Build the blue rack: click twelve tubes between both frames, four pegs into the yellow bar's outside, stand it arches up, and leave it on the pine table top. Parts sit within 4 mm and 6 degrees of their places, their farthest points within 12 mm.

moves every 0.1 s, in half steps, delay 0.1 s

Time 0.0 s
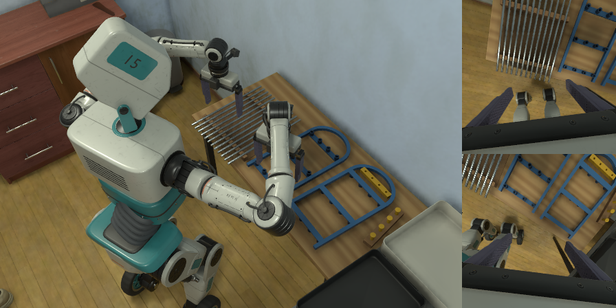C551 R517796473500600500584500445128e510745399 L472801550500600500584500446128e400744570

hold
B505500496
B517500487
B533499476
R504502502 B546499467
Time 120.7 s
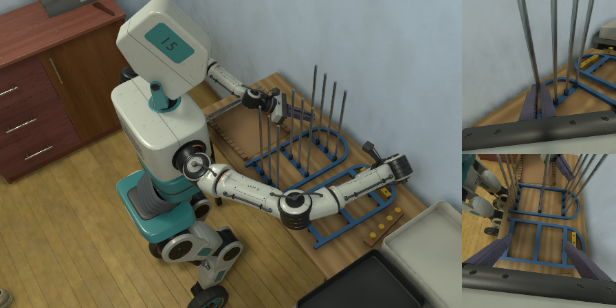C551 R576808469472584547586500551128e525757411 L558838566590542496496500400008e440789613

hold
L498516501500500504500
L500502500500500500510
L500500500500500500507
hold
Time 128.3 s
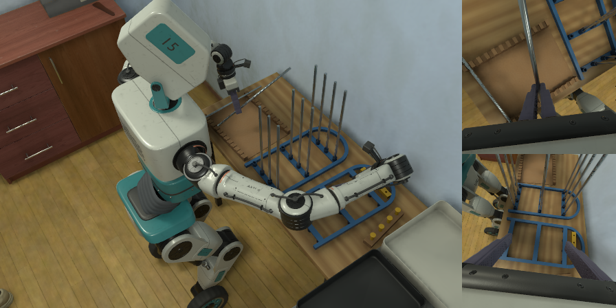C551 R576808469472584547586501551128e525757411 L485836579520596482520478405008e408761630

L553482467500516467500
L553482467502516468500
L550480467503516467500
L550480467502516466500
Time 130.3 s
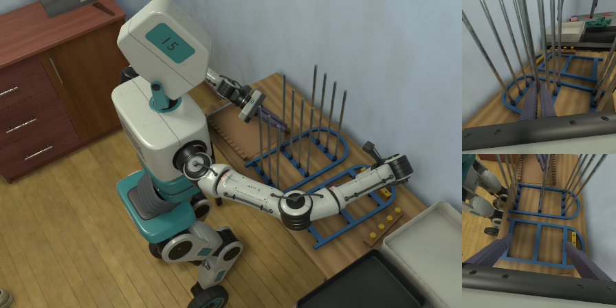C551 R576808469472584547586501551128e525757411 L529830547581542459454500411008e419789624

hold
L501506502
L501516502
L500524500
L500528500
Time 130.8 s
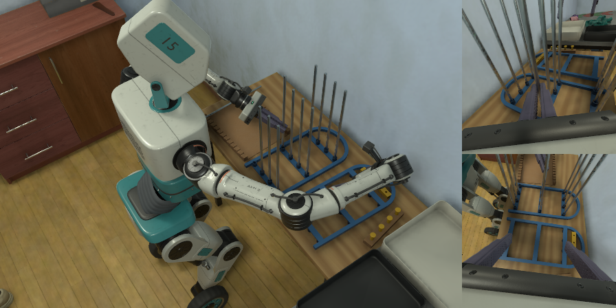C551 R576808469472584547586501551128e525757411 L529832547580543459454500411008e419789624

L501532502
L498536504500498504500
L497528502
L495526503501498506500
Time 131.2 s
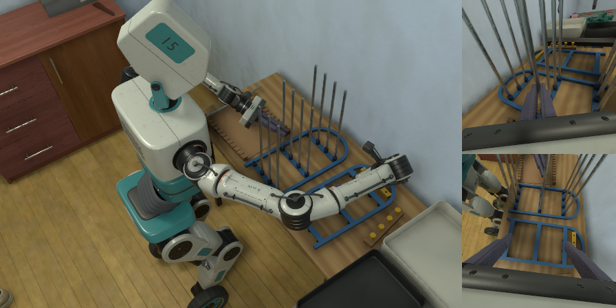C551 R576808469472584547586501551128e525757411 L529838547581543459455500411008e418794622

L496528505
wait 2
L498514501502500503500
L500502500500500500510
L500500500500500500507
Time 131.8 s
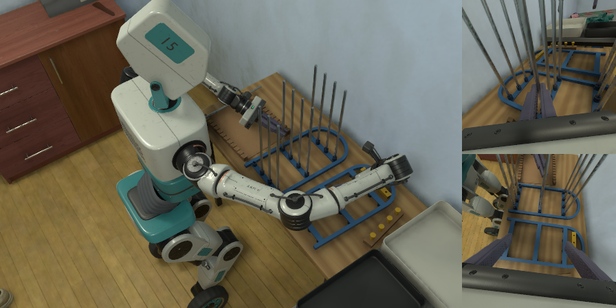C551 R576808469472584547586500551128e525758411 L529838547581543459455500411008e418795622

hold
hold
hold
hold
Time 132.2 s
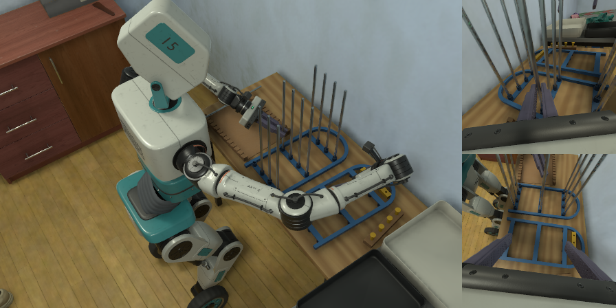C551 R576808469472584547586501551128e525758411 L529838547581542459455500411015e417795622

hold
hold
L488500507e493488507
L473500514499500503500e479488511
L460502523498496508500e467482516
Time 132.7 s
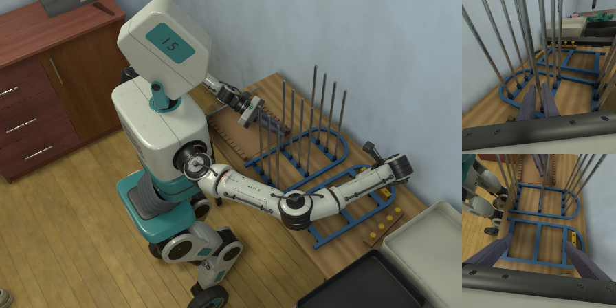C551 R576808469472584547586501551128e525758411 L527838549581543459455500411015e417794623

L451506531498492515500
L452510537499488522500
L456512535499486529500
L456512535498484532500
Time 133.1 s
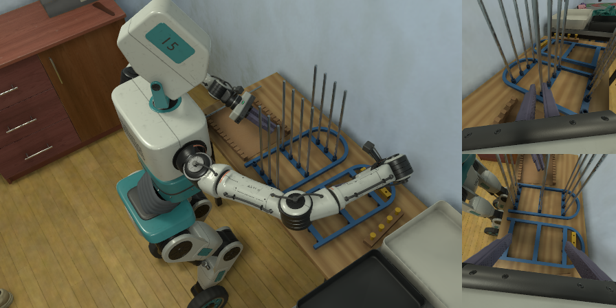C551 R576808469472584547586501551128e525758411 L517839556577553464462493408015e409788627

L457514536497484533500
L456514535497484533500
L456512535498484532500
L455512533498484532500e494462506
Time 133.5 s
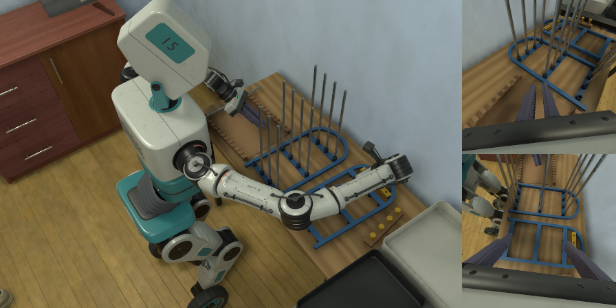C551 R576808469472584547586501551128e525758411 L507842563566570472477484404015e407778629

L454510536498484532500e495464503
L453510534497484533500e494472501
L455510533497484533500e495472503
L456510535498484532500
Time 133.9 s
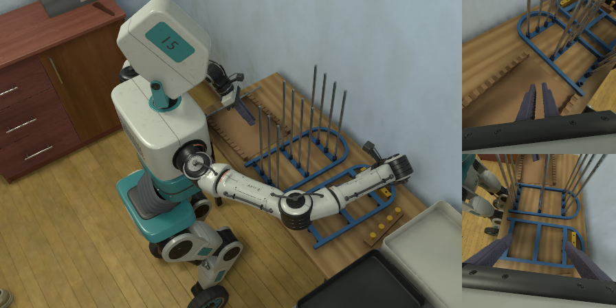C551 R576808469472584547586501551128e525757411 L496844571550584478494478403015e405771630

L453510534500484533500
L453510534498482532500
L452510532498482532500
L452508532497484533500
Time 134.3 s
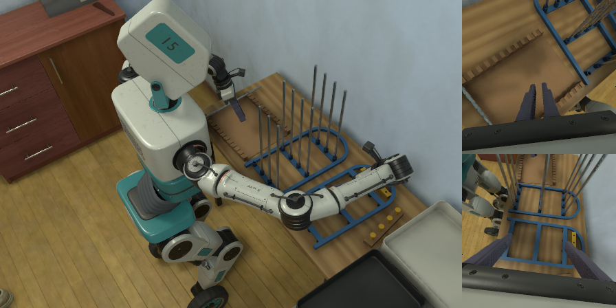C551 R576808469472584547586501551128e525758411 L486846579531593482512477403015e403767631

L454506531497484533500
L452508532498484532500
L452508532498484532500
L452506532497484533500
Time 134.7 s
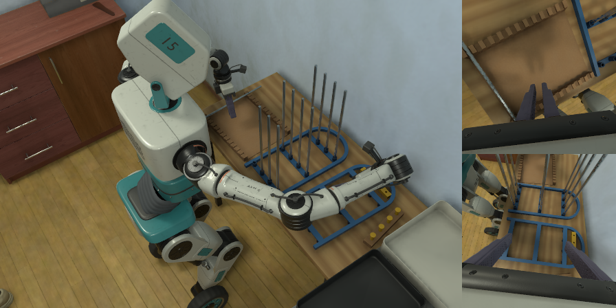C551 R576808469472584547586501551128e525758411 L475848586510598483529480406015e403766631

Re500502500 L452506530497484533500e509492499
L452506530498484532500
L454504531498484532500
L451504531498484532500
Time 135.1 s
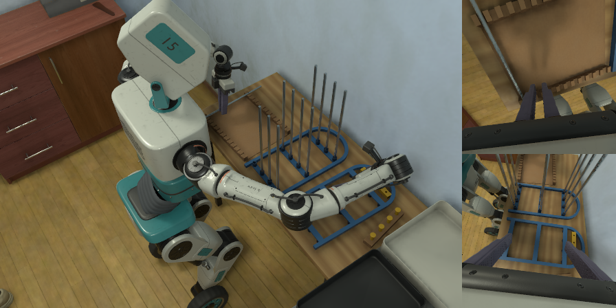C551 R576808469472584547586501551128e525758411 L464849593488597480545487412015e404764631

L452506530498484532500
L459510525498486527500
L468512520499490522500
L480514513500494514500
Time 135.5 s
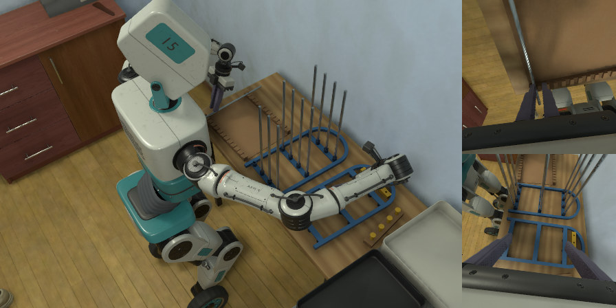C551 R576808469472584547586501551128e525758411 L455851599470592476556497418015e405766631

L490514506500496507500
hold
hold
L500500500
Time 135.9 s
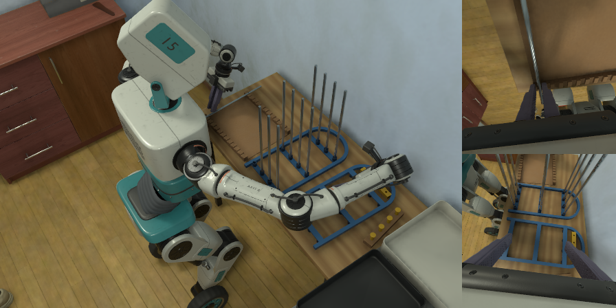C551 R576808469472584547586501551128e525758411 L453853600466591475559500419015e406767630

hold
L500502500
L500510500
L500520500
L501530502
L501536502e511510498
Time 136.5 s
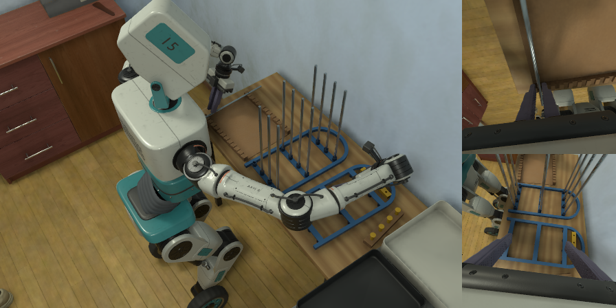C551 R576808469472584547586501551128e525758411 L453855600466591475559500419015e406768630

L500530500e511504498
L502518499e506506499
L502508499e506506499
L500504500
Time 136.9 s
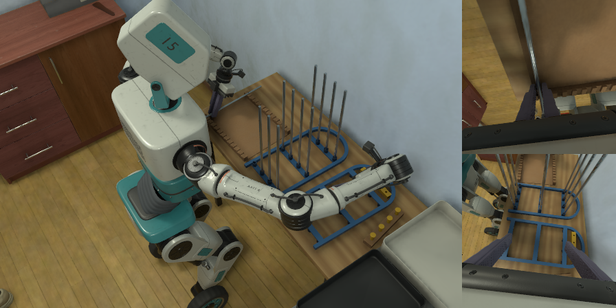C551 R576808469472584547586501551128e525758411 L453861600466591475559500419015e408770630

hold
L500500500500500500485
hold
hold
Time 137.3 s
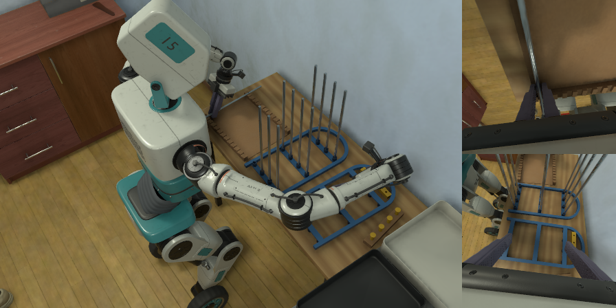C551 R576808469472584547586501551128e525758411 L453862600466591475558500419015e408770630

hold
hold
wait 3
L500488500
L502474499
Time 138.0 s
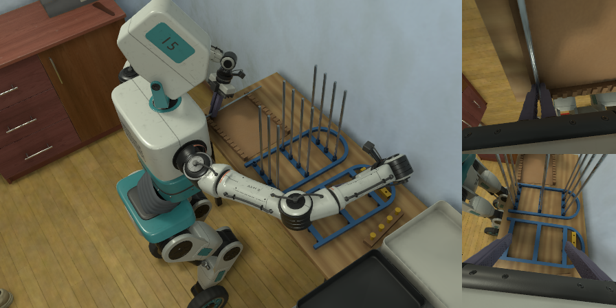C551 R576808469472584547586501551128e525758411 L453861600466591475558500419008e408770630

L505460492499504494500
L510454482497510488500
L519454474497514480500
L524460466497516476500
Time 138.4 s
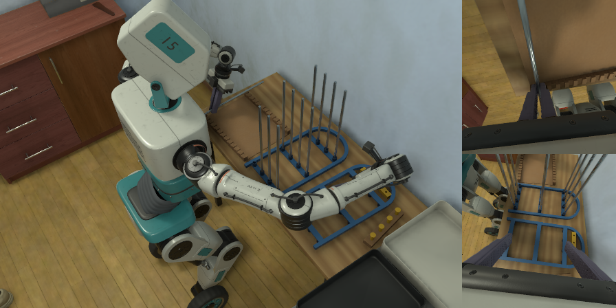C551 R576808469472584547586501551128e525758411 L455853597471593476554495416008e405767630

L526466463495518473500
L527470460494520471500
L530472460494520471500e479488501
Re501494502 L530472460494520471500
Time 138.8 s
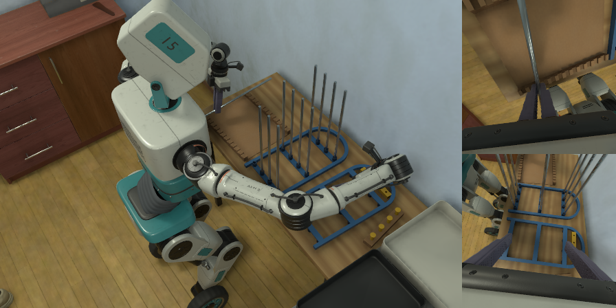C551 R576808469472584547586501551128e525758411 L460845589488596476539482410008e400765631

L528474459495520473500
L528476459495520470500
L528480459495520470500
L528480459495520470500
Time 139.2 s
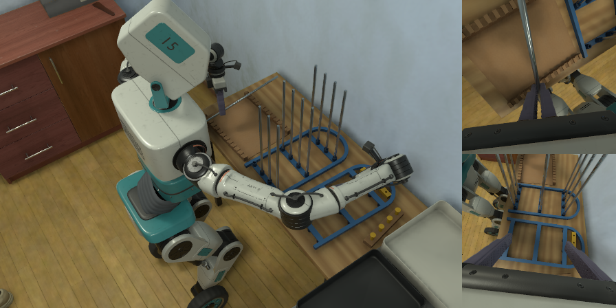C551 R576808469472584547586501551128e525757411 L467839580506596473519472406008e397763631

L530482458495520470500
L529482456494520471500
L527482457494520471500
L527484457495520470500
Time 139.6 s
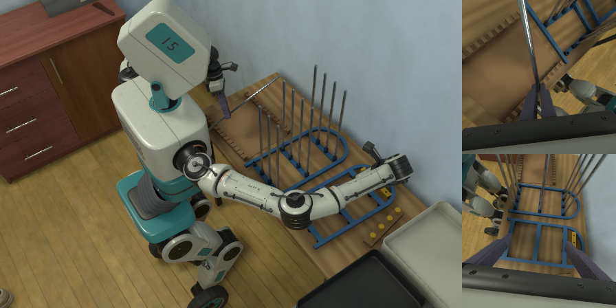C551 R576808469472584547586501551128e525757411 L473835570522592467497467406008e395764631

L529482456495520470500
L529482456496520472500
L527484457496520472500
L527482457495520470500
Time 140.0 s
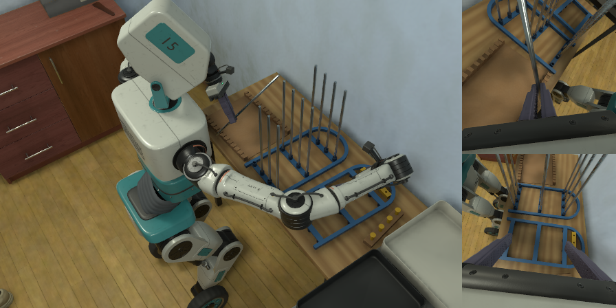C551 R576808469472584547586501551128e525757411 L480832560536584460475468409008e395766631

L526482455495520470500
L528482454495520470500e507510500
L528484454495520470500e512510500
L526486455495520470500e515514498
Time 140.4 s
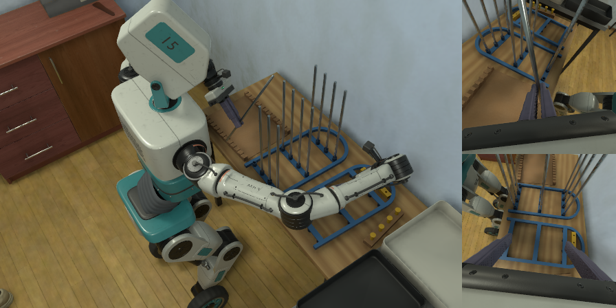C551 R576808469472584547586501551128e525756411 L486828551548573451454473415008e396769631

L526486455495520470500e517520497
L528486454496520472500e524520497
L528492454496520472500e527520497
L526496455495520470500
